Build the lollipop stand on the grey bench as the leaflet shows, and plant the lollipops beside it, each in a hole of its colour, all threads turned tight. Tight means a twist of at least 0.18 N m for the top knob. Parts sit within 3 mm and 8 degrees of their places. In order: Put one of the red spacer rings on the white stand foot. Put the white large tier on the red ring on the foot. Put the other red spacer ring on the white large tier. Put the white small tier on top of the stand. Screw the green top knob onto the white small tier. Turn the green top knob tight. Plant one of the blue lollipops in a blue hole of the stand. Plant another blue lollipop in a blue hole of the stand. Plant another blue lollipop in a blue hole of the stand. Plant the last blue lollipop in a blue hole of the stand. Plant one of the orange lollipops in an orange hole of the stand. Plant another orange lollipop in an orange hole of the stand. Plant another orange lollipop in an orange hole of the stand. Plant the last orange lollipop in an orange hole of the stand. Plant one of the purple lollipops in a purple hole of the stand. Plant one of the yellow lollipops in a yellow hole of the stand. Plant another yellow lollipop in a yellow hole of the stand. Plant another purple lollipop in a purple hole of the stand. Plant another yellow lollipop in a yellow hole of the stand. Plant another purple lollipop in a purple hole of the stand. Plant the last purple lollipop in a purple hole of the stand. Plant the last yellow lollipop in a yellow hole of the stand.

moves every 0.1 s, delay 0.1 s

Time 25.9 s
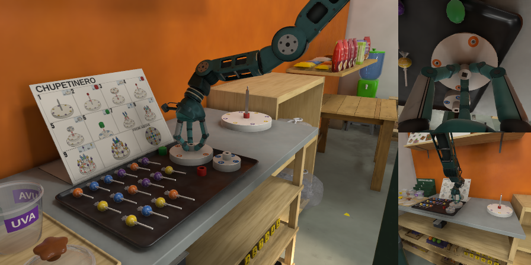C520 R492597484500600500579500561021t500481651i516509652m483510652e562515469

hold
R500499500
hold
R500496501
R501482502499502500500
R503467507499506500500
R511463521500513499500
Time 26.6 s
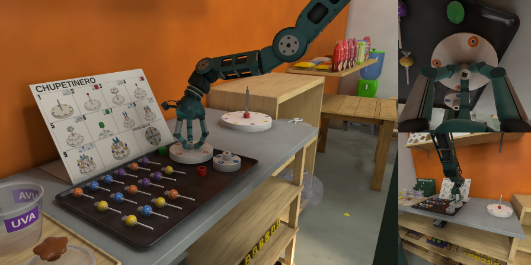C520 R492593485500600500580500560021t500481651i516509652m483510652e564516468

R519466534499520498500
R523472542499523498500
R525477545500522498500
R526479546500520498500
R526479545500519498500
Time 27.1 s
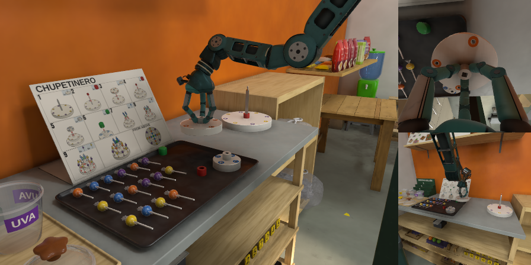C520 R500578500502600498594499533021t500481651i516509652m483510652e572520472

R526479544501519499500
R527479544501519499500
R528479544501519499500
R528479543502518499500
R528479543502518499500
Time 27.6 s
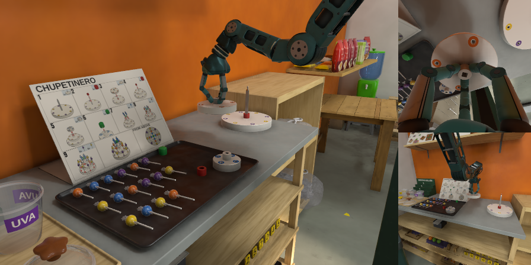C520 R516566526503600498600497494021t500481651i516509652m483510652e577519480

R528479543501519500500
R528480544501519500500
R529480544502519500500
R530481543502519500500
R530483543501520500500
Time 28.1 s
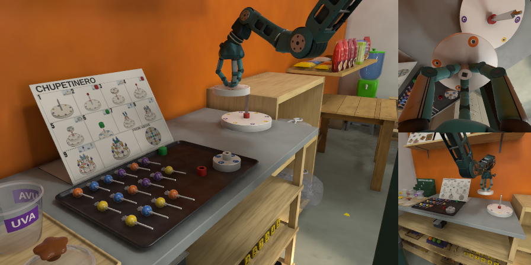C520 R530556548502600499593497463021t500481651i516509652m483510652e581515490

R531486544501522500500
R531490543501522501500
R527498535501521501500
R520505526501519501500
R510507513501511501500
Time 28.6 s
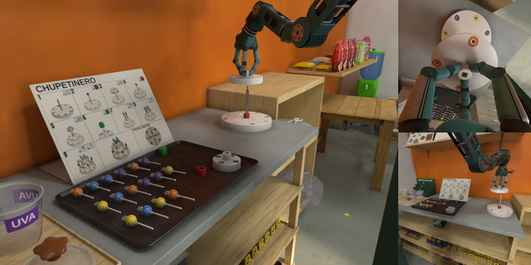C520 R548550573501600499569499427021t500481651i516509652m483510652e585508502

R503505504501504500500
R500503499
hold
hold
R500499500
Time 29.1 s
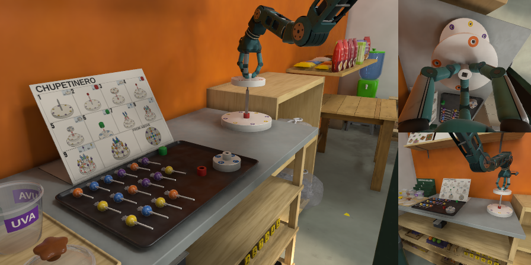C520 R551553576500600500560500420021t500481651i516509652m483510652e586508503

hold
hold
hold
R500501499
R500503499
R500504499500499500500
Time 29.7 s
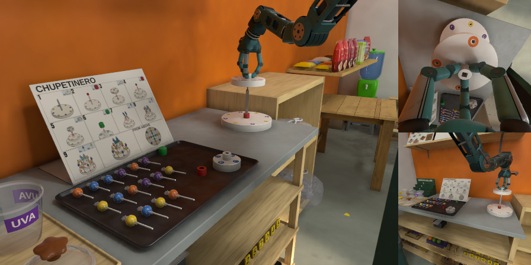C520 R550553576500600500561500420021t500481651i516509652m483510652e586508503

R500504500
R500505500
R500505499
R500505499
R500505500
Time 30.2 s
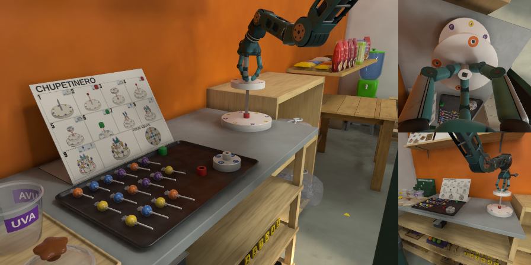C520 R550556576500600500561500421021t500481651i516509652m483510652e586509502

R500505500
R500504499
R500505499
R500504500
R500502500
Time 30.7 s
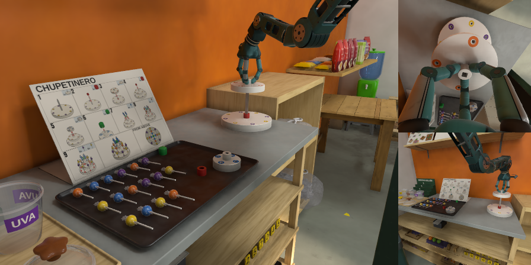C520 R550559576500600500561500421021t500481651i516509652m483510652e586509502

Rm516489490
Rm516489490
Rm516489490
R501501499m516489490
R500511500m516489490
R500521500m516489490
